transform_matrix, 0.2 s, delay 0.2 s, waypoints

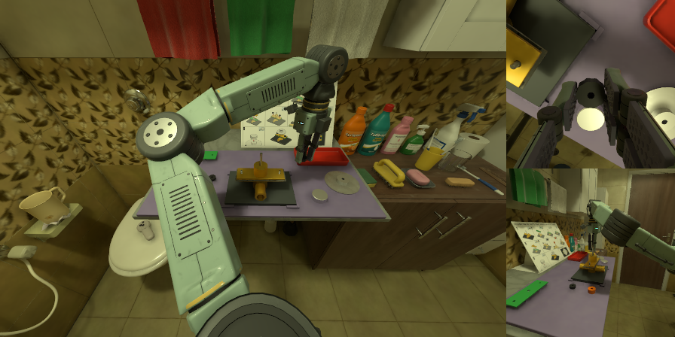R 680 -119 128, 0 0 -100, 65 -76 0, 25. Base. Camera 241 6 439, 76 6 -65, 7 -100 0
matrix: 0.758 0.652 0.000 0.680 0.652 -0.758 0.000 -0.119 0.000 0.000 -1.000 0.128; gripper: 0.025
base: 0.000 0.000 0.000

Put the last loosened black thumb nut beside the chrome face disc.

matrix: 0.937 -0.351 0.001 0.699 -0.351 -0.937 0.001 -0.153 0.001 -0.002 -1.000 0.055; gripper: 0.010
